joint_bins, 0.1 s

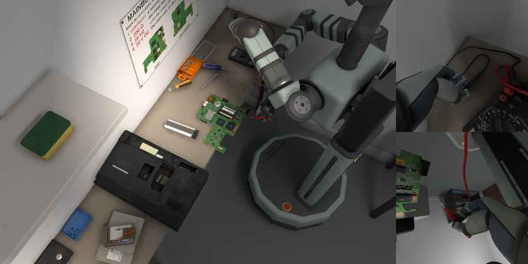R joints 71 11 86 116 31 -11 119, 197 203 832, -14 99 0, -76 -11 -64, 5, tips 13 29 104, 20 46 105, 6 46 105, -8 36 47. L joints 115 -10 24 74 -13 -19 -49, 540 -91 777, -1 0 -100, -31 95 0, 5, tips 13 -32 103, 20 -50 105, 5 -49 104, -8 -37 46. Torso joints 611. Base. Camera -184 821 1971, 38 -30 -87, -67 -74 -4

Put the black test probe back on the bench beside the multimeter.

128 128 128 128 128 128 128 0 128 128 128 128 128 128 128 128 128 128 128 128 126 128 127 127 128 129 127 0 128 128 128 128 128 128 128 128 128 128 128 128 128 128 128 128
